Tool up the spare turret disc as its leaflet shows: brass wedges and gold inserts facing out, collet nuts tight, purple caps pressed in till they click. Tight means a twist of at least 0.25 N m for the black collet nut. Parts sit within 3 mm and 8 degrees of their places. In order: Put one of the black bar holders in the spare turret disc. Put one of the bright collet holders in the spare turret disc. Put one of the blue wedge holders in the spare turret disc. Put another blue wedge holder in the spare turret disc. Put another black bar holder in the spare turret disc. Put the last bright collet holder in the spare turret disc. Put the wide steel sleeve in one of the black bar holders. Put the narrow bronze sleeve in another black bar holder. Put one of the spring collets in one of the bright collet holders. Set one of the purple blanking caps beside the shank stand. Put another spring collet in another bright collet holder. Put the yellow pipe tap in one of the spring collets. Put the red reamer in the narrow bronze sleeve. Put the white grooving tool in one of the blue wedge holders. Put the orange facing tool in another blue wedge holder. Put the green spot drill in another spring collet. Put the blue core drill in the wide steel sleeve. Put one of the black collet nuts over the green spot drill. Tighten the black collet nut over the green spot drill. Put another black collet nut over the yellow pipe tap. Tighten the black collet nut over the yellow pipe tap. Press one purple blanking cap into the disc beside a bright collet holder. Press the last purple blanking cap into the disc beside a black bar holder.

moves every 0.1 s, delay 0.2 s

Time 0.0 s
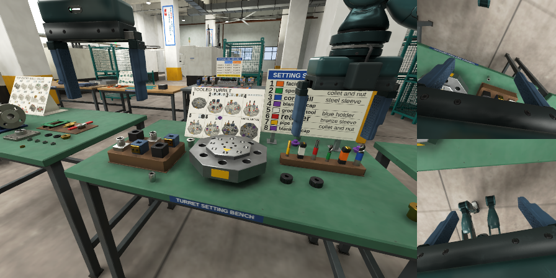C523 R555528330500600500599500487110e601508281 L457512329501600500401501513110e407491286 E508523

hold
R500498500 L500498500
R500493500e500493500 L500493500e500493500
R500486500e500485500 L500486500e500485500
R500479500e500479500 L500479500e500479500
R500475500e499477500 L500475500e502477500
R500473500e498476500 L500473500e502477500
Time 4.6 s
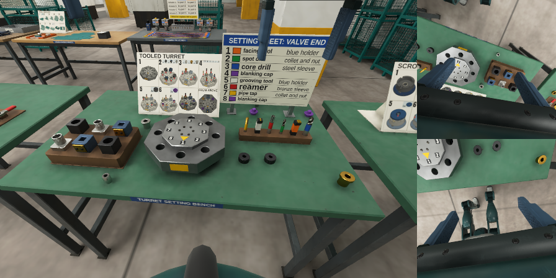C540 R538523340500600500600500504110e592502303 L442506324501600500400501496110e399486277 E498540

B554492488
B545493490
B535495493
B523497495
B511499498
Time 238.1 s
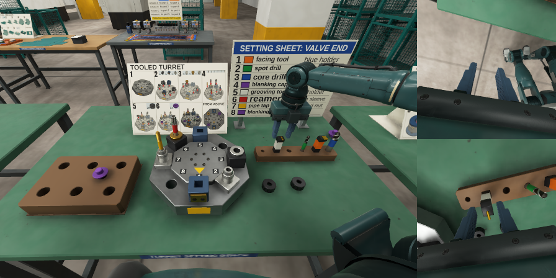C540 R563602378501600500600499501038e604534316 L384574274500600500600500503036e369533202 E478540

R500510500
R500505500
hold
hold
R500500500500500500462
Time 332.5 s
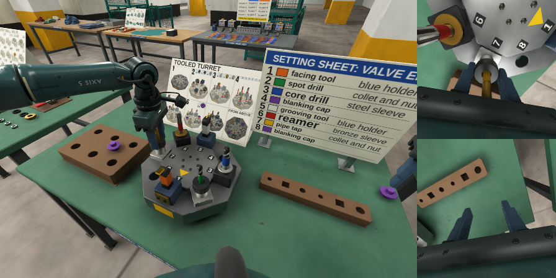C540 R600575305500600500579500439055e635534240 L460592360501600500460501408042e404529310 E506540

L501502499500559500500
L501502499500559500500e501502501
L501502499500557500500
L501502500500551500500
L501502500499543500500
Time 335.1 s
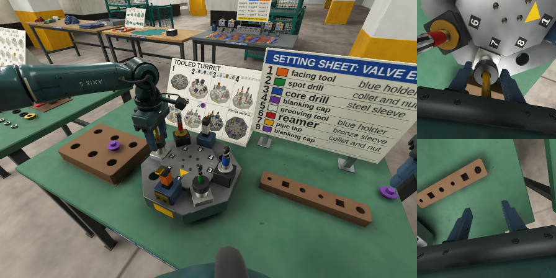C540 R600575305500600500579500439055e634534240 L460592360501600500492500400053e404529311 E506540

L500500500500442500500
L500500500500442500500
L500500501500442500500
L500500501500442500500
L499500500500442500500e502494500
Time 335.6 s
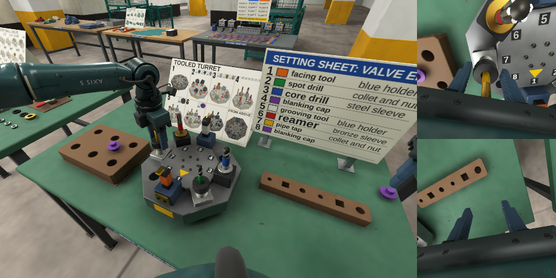C540 R600575305500600500579500439055e634534240 L460593360500600500583500444053e405528311 E506540

L499500500500442500500
L500499500500442500500
L500500500500442500500
L499500500500442501500
L499500499500442501500e503493500
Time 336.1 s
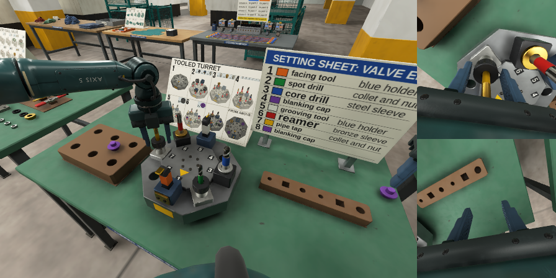C540 R600575305500600500579500439055e634534240 L460592361500600500589499545053e405525310 E506540

L500500499500442500500
L500500499500444500500
L500500500500450500500
L500500500500458500460
L500500500500475500460
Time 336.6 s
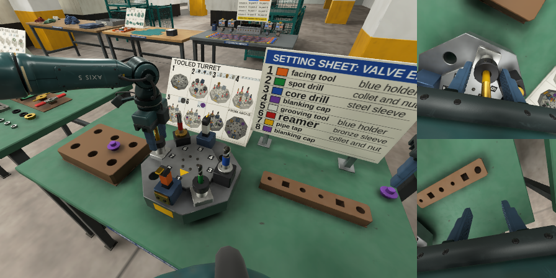C540 R600575305500600500579500439055e634534240 L459592360500600500507500600053e406522310 E506540

L500500500500491500460
L500500500500499500460
L500500500500503500490
L500500500500516500490
L500500500500532500490
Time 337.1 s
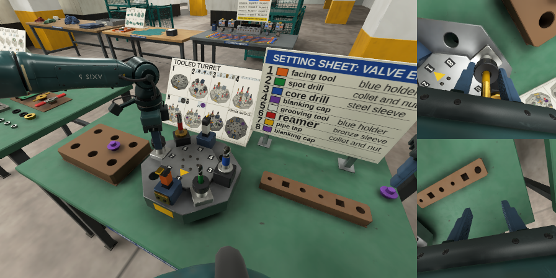C540 R600575305500600500579500439055e634534240 L459592360500600500477500597042e406522310 E506540

L500500500500546500500e499501500
L500500501500554500500
L500500501500558500500
L500500501500558500500
L501500501500558500500
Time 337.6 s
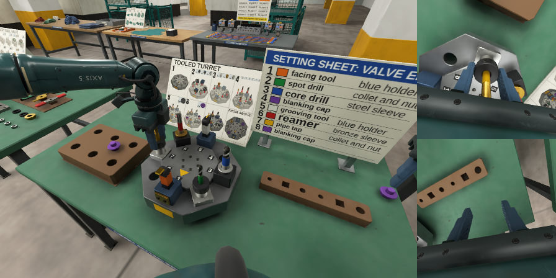C540 R600575305500600500579500439055e635534240 L459593360500600500547500588042e406524310 E506540

L501500501500558500500
L501500501500558500500e500501500
L501500501500558500500
L501500501500558500500
L501500500500558500500
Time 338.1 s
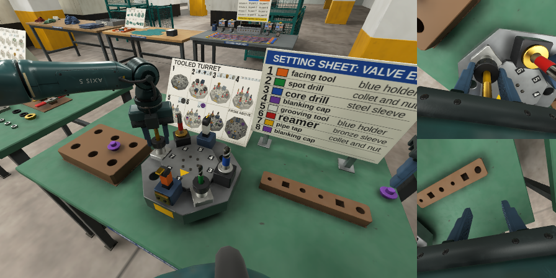C540 R600575305500600500579500439055e635534240 L460593361500600501600500502042e405526310 E506540

L502500500500558500500
L502500500500558500500
L502500500500558499500e500500500
L502500500500558499500
L502500500500559500500
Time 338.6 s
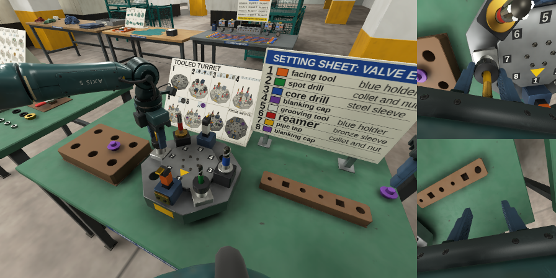C540 R600575305500600500579500439055e635534240 L460593360500600500552500414042e404528310 E506540

L502500500500559500500
L502500500500558499500
L501500500500558499500
L501500500500558500500e501501501
L501500499500558500500
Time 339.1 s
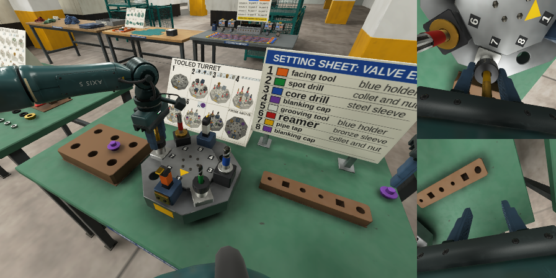C540 R600575305500600500579500439055e635534240 L460593360501600500451500413042e404530310 E506540

L501500499500558500500
L501500499500557500500
L501500499500551500500
L501500500500542500500
L501500500500525500500
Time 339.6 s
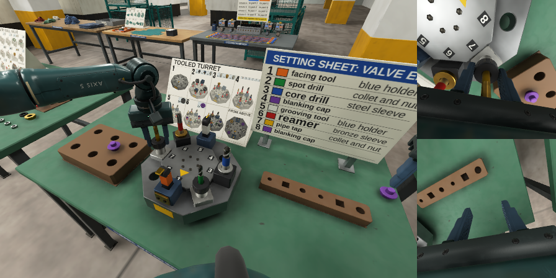C540 R600575305500600500579500439055e635534240 L459593360500600500400500498042e404532311 E506540

L501500499500510500500
hold
hold
L501500499500500500515
L501500499500500500511
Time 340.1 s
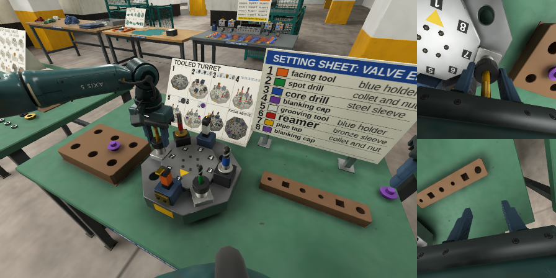C540 R600575305500600500579500439055e635534240 L460593360500600500404500529042e404532311 E506540

L500500500
hold
L499500500500497500500e501495500
L500500500500483500500
L501500500500467500500
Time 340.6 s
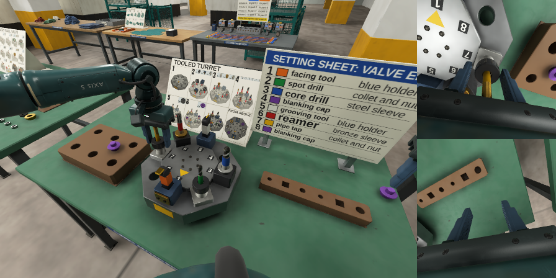C540 R600575305500600500579500439055e635535240 L460593360500600500404500529053e404532311 E506540

L500500500500454500500
L500500500500446500500
L500500500500443500500
L501500500500442500500
L501500500500442500500e501495500
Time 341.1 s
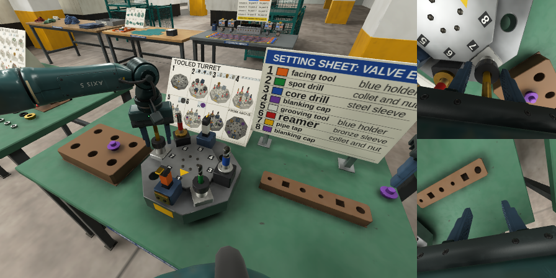C540 R600575305500600500579500439055e635534240 L460593360500600500409500458053e404531311 E506540

L500500501500442500500
L500500501500442500500
L500500501500442500500
L500499500500442500500
L500500500500442500500e500495499
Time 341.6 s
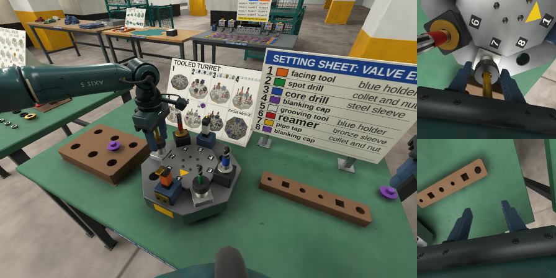C540 R600575305500600500579500439055e635534240 L460593360501600500492500400053e405529311 E506540

L500500500500442500500
L500500501500442500500
L500500501500442500500
L499500500500442501500e502494500
L499500500500442501500
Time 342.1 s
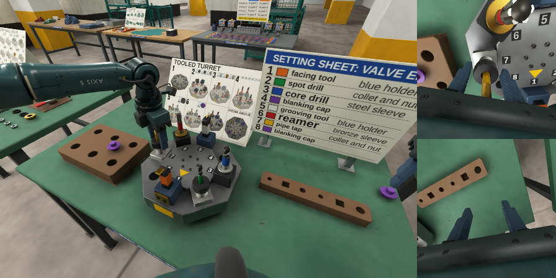C540 R600575305500600500579500439055e634534240 L460593361501600500583499444053e405528311 E506540

L500500500500442500500
L500500500500442500500
L499500500500442500500
L500500500500443500500e501494499
L500500499500443500500
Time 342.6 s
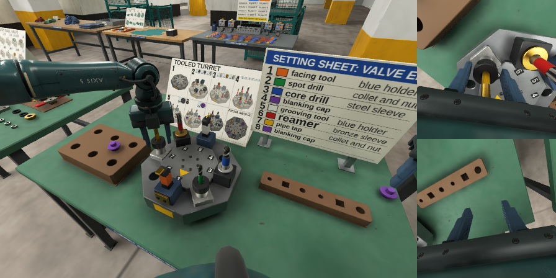C540 R600575305500600500579500439055e635534240 L460593361500600500589500545053e405526311 E506540

L500499499500442501500
L499500499500443501500
L499500500500449500500
L500500500500458500460e501494499
L500500500500475500460
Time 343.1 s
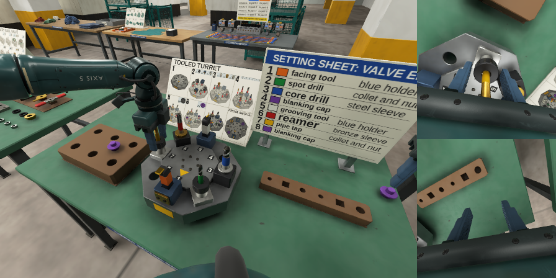C540 R600575305500600500579500439055e634534240 L459593360499600500507500600053e406523310 E506540

L500500500500491500460
hold
hold
hold
L500500500500500500460
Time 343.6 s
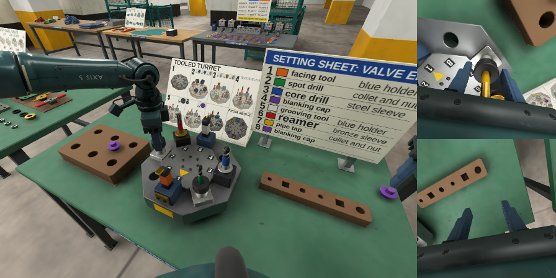C540 R600575305500600500579500439055e634534240 L459593360500600500477500597052e406522310 E506540

L500500500500500500460
L500500500500503500490
L500500501500516500490
L500500501500532500490
L500500501500546500500
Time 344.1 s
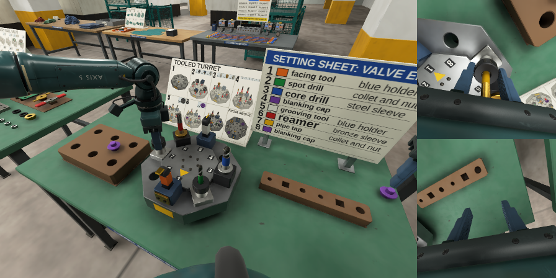C540 R600575305500600500579500439055e634534240 L459593360500600500481500598042e406522310 E506540

L501500501500554500500
L501500501500557500500
L501500501500558500500e499503500
L501500501500558499500
L501500501500558499500
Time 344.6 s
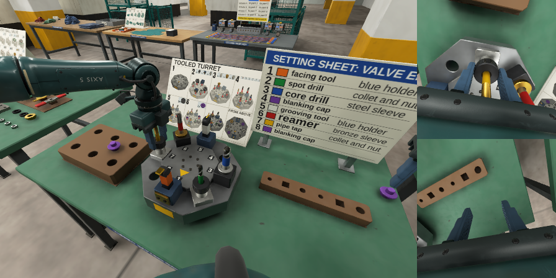C540 R600575305500600500579500439055e635534240 L459593360499600500564500577042e406525311 E506540

L501500501500558500500
L501500501500558500500e500501500
L501500501500558500500
L501500501501559500500
L502500500500559499500
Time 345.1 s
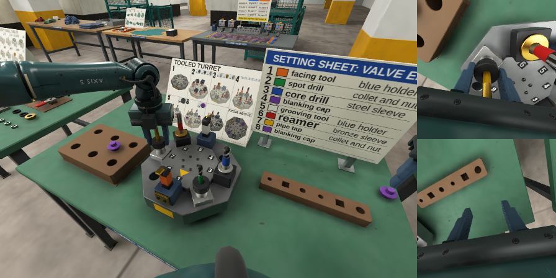C540 R600575305500600500579500439055e635534240 L460593361500600500598500482042e405527311 E506540

L502500500500558499500
L502500500500558500500
L502500500500558499500e500501500
L502500500500558499500
L501500500500558500500
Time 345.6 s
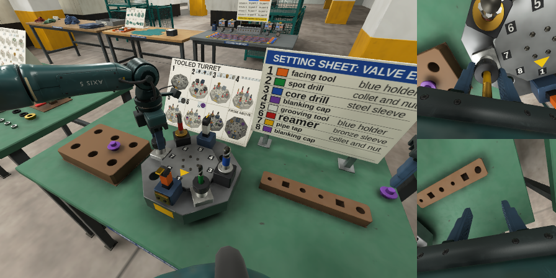C540 R600575305500600500579500439055e635534240 L460593360500600500532500405042e404529311 E506540

L501500500500558500500
L501500500500558500500
L501500500500558500500e501501501
L501500500500558500500
L501500500500559500500
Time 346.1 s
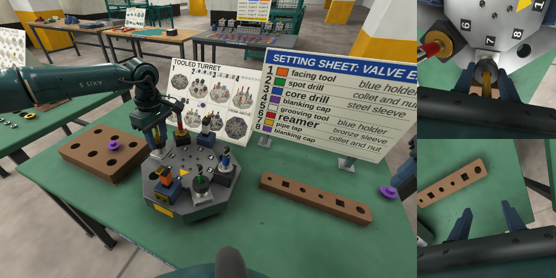C540 R600575305500600500579500439055e635534240 L460593360500600500434500425042e404530311 E506540

L501500500499557500500
L501500500500551500500
L501500500500542500500
L501500500500525500500
L501500500500510500500
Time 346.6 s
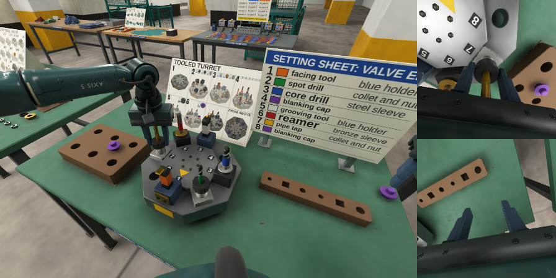C540 R600575305500600500579500439055e635534240 L459593360500600500401500514042e404532311 E506540

hold
hold
L501500500500499500514
L501500500500499500511
hold
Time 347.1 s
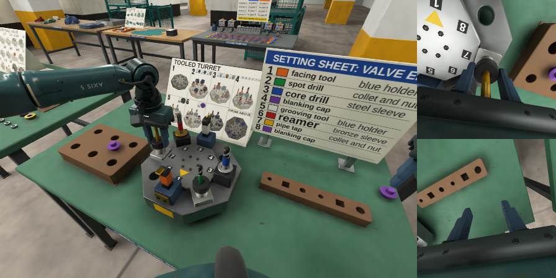C540 R600575305500600500579500439055e635534240 L460593360500600500404500529043e404532311 E506540

hold
L500500500500498500500e502496501
L500500500500484500500
L500500500500468500500
L500500500500454500500
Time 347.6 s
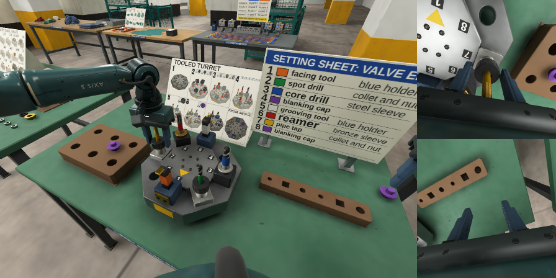C540 R600575305500600500579500439055e634534240 L460593360500600500402500520053e404531311 E506540

L500500500500446500500
L500500500500443500500
L500500500500442500500e501495500
L500500500500442500500
L501500500500442500500
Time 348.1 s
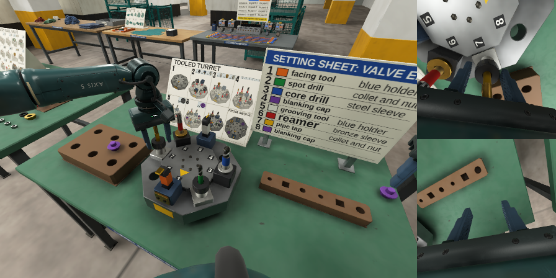C540 R600575305500600500579500439055e635534240 L460593360500600500427500432053e404531311 E506540

L501500500500442500500
L500500501500442500500
L500500501500442500500e501496500
L500500501500442500500
L500499501500442500500
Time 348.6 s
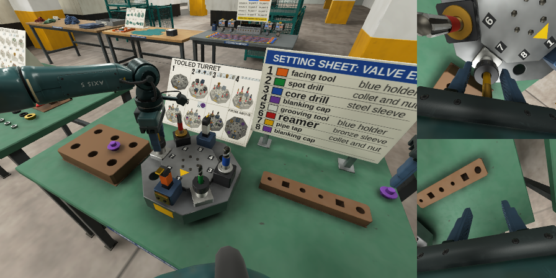C540 R600575305500600500579500439055e634534240 L460593360500600500523500403053e405529311 E506540

L500500500500442500500e500496499
L500500500500442500500
L500500500500442500500
L499500500500442500500e502493500
L499500500500442501500
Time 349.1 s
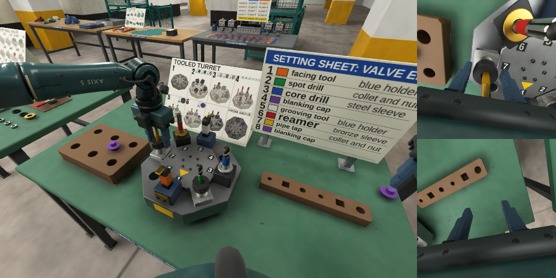C540 R600575305500600500579500439055e634534240 L460593361500600500596500473053e405527311 E506540

L500500500500442501500
L500500500500442500500
L499500500500442500500
L499500500500442500500
L500500499500442500500
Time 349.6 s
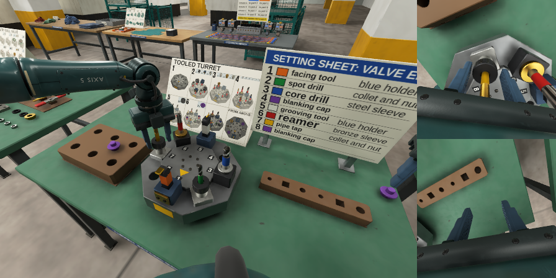C540 R600575305500600500579500439055e634534240 L460593361500600500571500570053e406525311 E506540

L500500499500444500500
L499500499500449500500e502493500
L500500500500458500460
L500500500500475500460
L500500500500491500460
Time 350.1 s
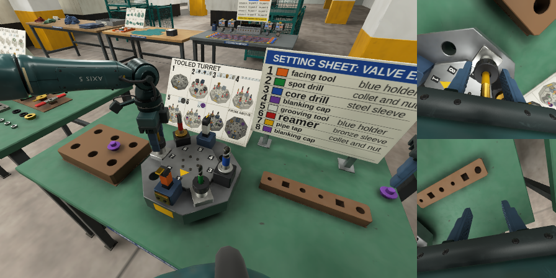C540 R600575305500600500579500439055e635534240 L460593361500600500485500599050e406523310 E506540

L500500501500499500460
L500500501500503500490
L500500501500517500490
L500500501500533500490
L500500501500546500500
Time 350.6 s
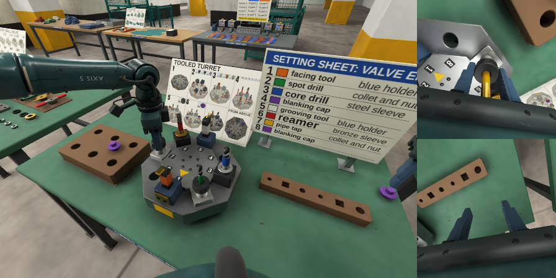C540 R600575305500600500579500439055e634534240 L460593360500600500486500599041e406523310 E506540

L500500501500554500500
L500500501500558500500
L500500501500559500500e500501500
L500500501501559500500
L501500501500559500500
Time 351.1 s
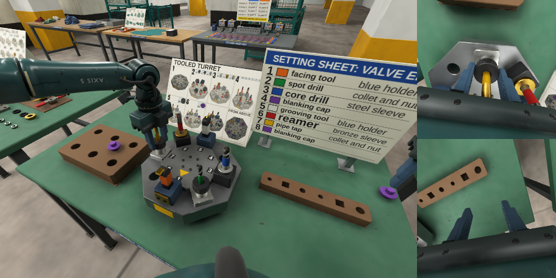C540 R600575305500600500579500439055e635534240 L460593360500600500572500570041e406525311 E506540

L501500502500559500500
L501500502500559500500
L501500501501559499500
L502500501501559499500
L502500501500559499500e500501500
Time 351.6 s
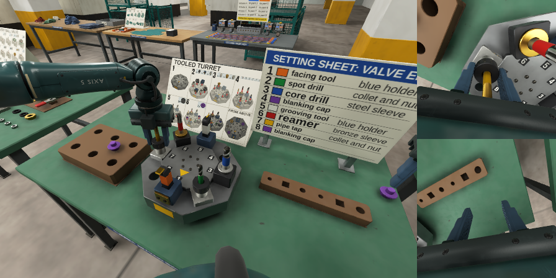C540 R600575305500600500579500439055e635534240 L459593360500600500596500472041e405527311 E506540

L502500501500559499500
L502500501500559499500
L502500500500559499500
L502500500500559499500
L502500500500559499500e499503500
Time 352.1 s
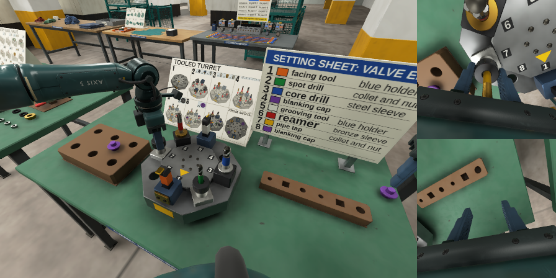C540 R600575305500600500579500439055e635534240 L460593360500600500523500403041e405529311 E506540

L502500500500559499500
L502500500500559500500
L502500500500559500500
L502500500500559500500e500501500
L501500500500559499500
